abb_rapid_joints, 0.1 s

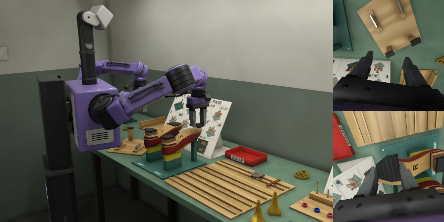R joints 122 33 65 97 -35 -98 -16, 502 -123 206, 0 -1 -100, -98 -21 0, 48. L joints 154 71 41 133 -35 -107 96, 360 260 211, 0 0 -100, -14 99 0, 68. Torso joints 664. Base. Camera -201 -1442 621, 37 90 -23, 92 -39 -3
T_ROB_R: MoveAbsJ [121.8,33.4,64.8,97.3,-34.9,-97.7,-16.0], vmax, fine, tool0;
T_ROB_R: g_MoveTo 48.4;
T_ROB_L: MoveAbsJ [153.8,70.7,41.2,133.4,-34.5,-106.5,95.8], vmax, fine, tool0;
T_ROB_L: g_MoveTo 68.0;
Set_torso [663.8];
Set_base [0.0,0.0,0.0];

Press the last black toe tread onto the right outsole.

T_ROB_R: MoveAbsJ [119.5,28.9,65.7,97.0,-37.1,-94.2,-16.9], vmax, fine, tool0;
T_ROB_R: g_MoveTo 38.5;
T_ROB_L: MoveAbsJ [153.7,70.5,41.3,133.4,-34.5,-106.4,95.8], vmax, fine, tool0;
